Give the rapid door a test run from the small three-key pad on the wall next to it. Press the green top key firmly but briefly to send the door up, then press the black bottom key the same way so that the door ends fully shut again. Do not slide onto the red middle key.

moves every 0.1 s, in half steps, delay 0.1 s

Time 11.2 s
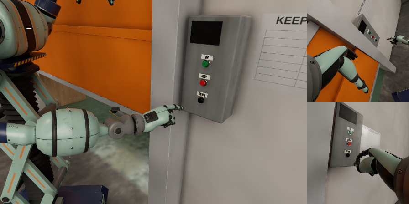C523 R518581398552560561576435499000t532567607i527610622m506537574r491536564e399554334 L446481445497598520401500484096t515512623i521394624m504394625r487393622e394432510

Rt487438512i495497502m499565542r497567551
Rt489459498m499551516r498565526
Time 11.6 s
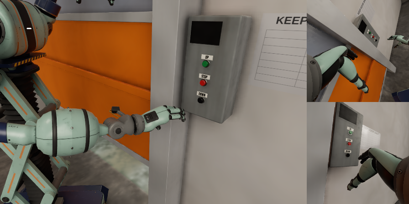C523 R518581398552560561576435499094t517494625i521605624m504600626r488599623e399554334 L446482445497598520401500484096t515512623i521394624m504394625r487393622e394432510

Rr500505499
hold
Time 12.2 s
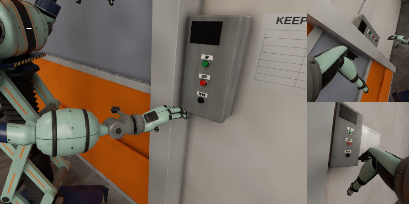C523 R518581398552560561576435499096t515487623i521604625m504606625r487607622e399554334 L446482445497598520401500484096t515512623i521394624m504394625r487393622e394432510

hold
hold
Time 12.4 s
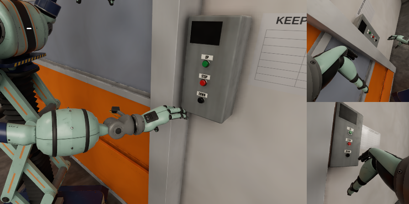C523 R518581398552560561576435499096t515487623i521604625m504606625r487607622e399554334 L446482445497598520401500484096t515512623i521394624m504394625r487393622e394432510

hold
hold
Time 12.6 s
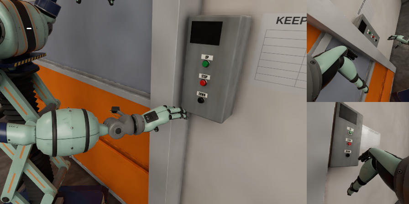C523 R518581398552560561576435499096t515487623i521604625m504606625r487607622e399554334 L446482445497598520401500484096t515512623i521394624m504394625r487393622e394432510

hold
hold
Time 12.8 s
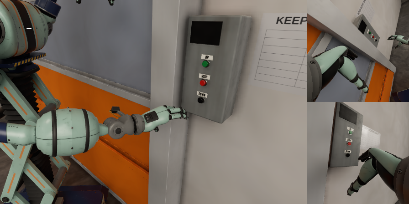C523 R518581398552560561576435499096t515487623i521604625m504606625r487607622e399554334 L446482445497598520401500484096t515512623i521394624m504394625r487393622e394432510

hold
hold
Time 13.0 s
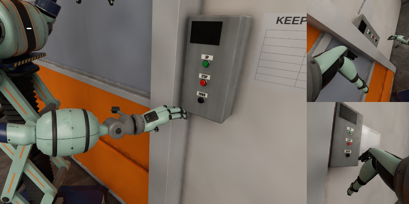C523 R518581398552560561576435499096t515487623i521604625m504606625r487607622e399554334 L446481445497598520401500484096t515512623i521394624m504394625r487393622e394432510

hold
hold
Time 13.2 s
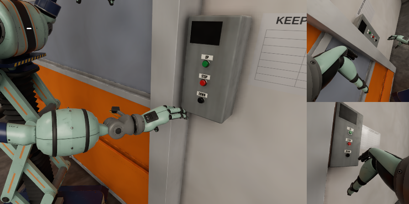C523 R518581398552560561576435499096t515487623i521604625m504606625r487607622e399554334 L446481445497598520401500484096t515512623i521394624m504394625r487393622e394432510

done
